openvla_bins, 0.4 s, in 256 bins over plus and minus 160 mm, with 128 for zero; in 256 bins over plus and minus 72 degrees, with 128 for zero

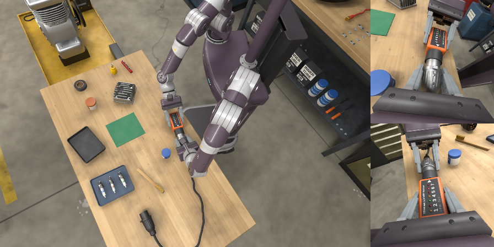R -47 -6 1135, 21 95 22, -94 26 -21, 56. L -14 78 1101, -28 -45 85, 93 -33 14, 44. Base. Camera 1060, 9 -41 -91

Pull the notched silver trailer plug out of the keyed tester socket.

130 127 129 128 127 125 125 125 130 127 127 131 135 93 128 128 128
